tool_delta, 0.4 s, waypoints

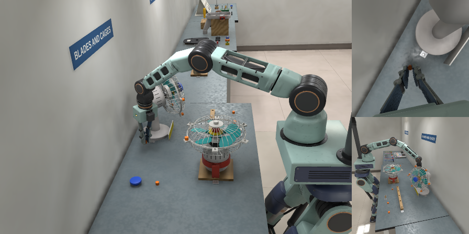R -192 808 1357, -10 99 11, 78 1 62, 14. Base. Camera 863, -3 46 89, 100 6 0

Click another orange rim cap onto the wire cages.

R458520448496493576486
